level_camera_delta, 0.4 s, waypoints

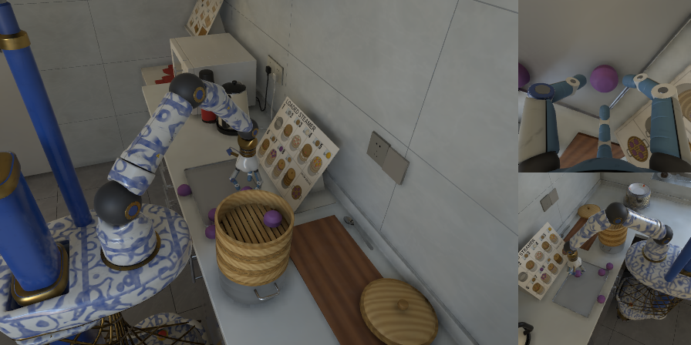R -19 909 1076, 1 100 0, 93 -1 37, 61, tips 0 -39 146, 33 19 147, -33 19 147. Base. Camera 968, 2 62 79, 100 -3 0

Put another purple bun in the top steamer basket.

R499537500500500501472t500513500i489494500m511494500 B500500500
